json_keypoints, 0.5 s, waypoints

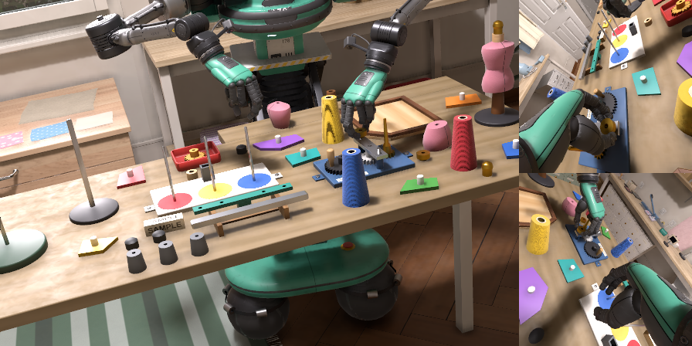R 517 -135 140, 0 0 -100, 71 71 0, 30, tips 15 24 125, 24 69 125, 6 69 126, -10 40 66, -22 39 60. L 569 112 68, 0 0 -100, -59 81 0, 21, tips 15 -27 124, 24 -63 126, 7 -65 125, -10 -43 56, -22 -42 51. Camera 2001 -187 671, -91 4 -42, 11 98 -14
{"right": {"points": [517.1, -134.4, 260.4, 499.1, -152.4, 140.5, 534.4, -117.1, 140.3], "thumb": [15.4, 24.4, 124.8], "index": [23.6, 69.3, 124.9], "middle": [5.9, 69.1, 125.8], "ring": [-9.9, 40.3, 66.1], "little": [-21.7, 39.0, 59.8]}, "left": {"points": [570.0, 112.8, 187.8, 557.3, 129.1, 67.8, 581.7, 95.6, 67.8], "thumb": [15.5, -27.5, 124.1], "index": [24.1, -62.8, 125.6], "middle": [6.6, -65.1, 125.2], "ring": [-10.2, -42.6, 56.4], "little": [-22.3, -42.1, 51.0]}}

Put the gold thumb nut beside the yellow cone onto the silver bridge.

{"right": {"points": [517.4, -134.5, 260.3, 499.2, -152.5, 140.4, 534.7, -117.1, 140.2], "thumb": [15.1, 23.9, 124.3], "middle": [6.0, 69.0, 125.8], "ring": [-9.9, 40.3, 65.6], "little": [-21.5, 39.0, 59.9]}, "left": {"points": [571.8, 114.2, 188.1, 575.9, 125.8, 68.0, 567.1, 99.9, 68.3], "thumb": [15.2, -31.5, 123.6], "index": [23.1, -59.3, 124.7], "middle": [6.6, -62.5, 124.3], "ring": [-10.2, -41.6, 58.9], "little": [-21.1, -40.6, 53.8]}}
